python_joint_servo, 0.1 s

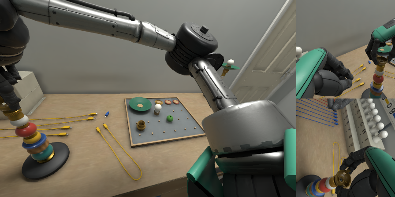R joints 129 27 -94 100 90 -66 43, 525 45 274, 0 -1 -100, 83 56 -1, 31, tips 15 24 124, 24 69 126, 6 70 125, -10 42 56, -22 42 51. L joints 76 46 -23 81 108 -88 -3, 564 209 318, -23 -57 -79, -73 63 -25, 0, tips 14 -43 124, 22 -52 126, 4 -52 125, -12 -51 122, -28 -53 109. Torso joints 161. Base. Head -41 24. Camera 174 -61 470, 58 -60 -56, -64 -76 15
right.servo_j([2.256, 0.473, -1.643, 1.740, 1.565, -1.148, 0.750])
right.gripper.move(0.031)
right.move_thumb(0.015, 0.024, 0.124)
right.move_index(0.024, 0.069, 0.126)
right.move_middle(0.006, 0.070, 0.125)
right.move_ring(-0.010, 0.042, 0.056)
right.move_little(-0.022, 0.042, 0.051)
left.servo_j([1.322, 0.806, -0.407, 1.413, 1.879, -1.538, -0.060])
left.gripper.move(0.000)
left.move_thumb(0.014, -0.043, 0.124)
left.move_index(0.022, -0.052, 0.126)
left.move_middle(0.004, -0.052, 0.125)
left.move_ring(-0.012, -0.051, 0.122)
left.move_little(-0.028, -0.053, 0.109)
torso.move(0.161)
base.move(0.000, 0.000, 0.000)
head.move(-0.714, 0.418)

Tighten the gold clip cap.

right.servo_j([2.362, 0.332, -1.740, 1.724, 1.466, -1.357, 1.344])
right.gripper.move(0.017)
right.move_thumb(0.016, 0.033, 0.123)
right.move_index(0.023, 0.064, 0.124)
right.move_middle(0.006, 0.066, 0.124)
right.move_ring(-0.010, 0.043, 0.056)
right.move_little(-0.021, 0.041, 0.052)
left.servo_j([1.316, 0.805, -0.408, 1.411, 1.877, -1.535, -0.065])
left.move_thumb(0.015, -0.046, 0.123)
left.move_index(0.021, -0.048, 0.125)
left.move_ring(-0.012, -0.052, 0.122)
torso.move(0.163)
